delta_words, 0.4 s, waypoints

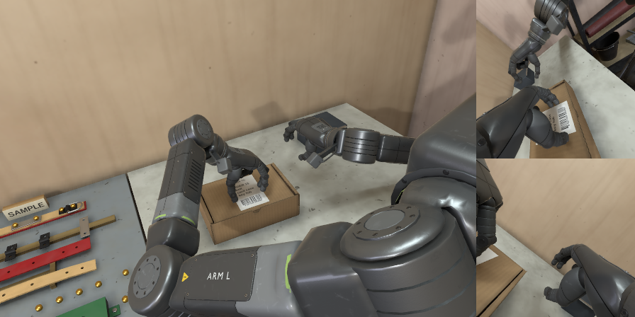R 106 528 773, -30 82 49, -42 -57 70, 47, tips 15 16 124, 24 78 126, 6 78 126, -10 41 66, -21 39 60. L -29 551 634, 1 100 1, -87 1 -50, 60, tips 15 -10 125, 24 -84 126, 6 -87 126, -10 -40 66, -21 -39 60. Base. Camera 658, -6 58 81, 100 10 0

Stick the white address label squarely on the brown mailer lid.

R near 1 tipaway 0 open 20t500489500i500510500m500509500r500500500l500500500 L left 75 up 24 near 29 tipaway 1 ccw 9 tipright 1 open 13t500507499i500493500m500496500r500500500l500500500 B500500500
